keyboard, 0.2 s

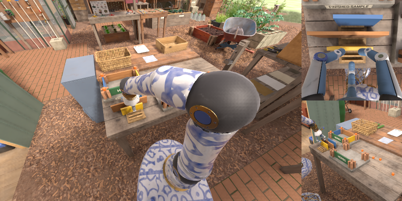R -120 515 399, -12 93 35, 98 17 -12, 38, tips 0 -27 147, 23 13 146, -23 13 146. Base. Camera 642, 0 77 64, 100 0 0

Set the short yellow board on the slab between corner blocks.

> a2 f1 s1 x1
